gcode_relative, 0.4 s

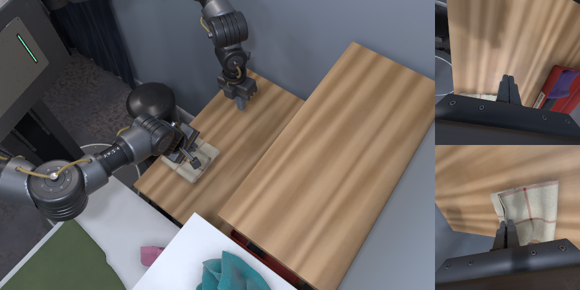R 536 147 856, 8 42 -90, -17 -89 -43, 3. L 621 320 908, 20 -4 -98, 96 -19 20, 0. Base. Camera 858 -269 1842, -23 41 -88, 90 44 -3

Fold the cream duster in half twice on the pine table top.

T1 G91 G1 X2.8 Y9.6 Z-6.3 A-0.7 B0.0 C0.0 S3.2
T2 G91 G1 X0.0 Y0.0 Z0.0 A0.0 B0.0 C0.0 S4.9
